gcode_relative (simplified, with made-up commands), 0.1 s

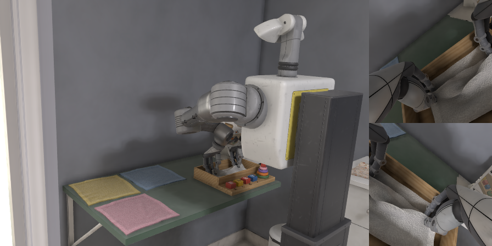R 569 -406 43, -21 0 -98, 98 -1 -21, 2, tips 18 45 133, 26 62 135, 6 64 135, -11 58 131. L 569 -224 42, -21 0 -98, -98 0 21, 0, tips 18 -45 133, 24 -62 135, 7 -61 135, -11 -56 131. Base. Camera -603 1005 669, 74 -64 -22, -65 -76 4

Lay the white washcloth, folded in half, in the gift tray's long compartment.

T1 G91 G1 X0.3 Y0.1 Z-0.1 A0.0 B-0.2 C0.0 S0.5
T2 G91 G1 X0.2 Y0.0 Z0.4 A0.0 B-0.2 C0.0 S0.0
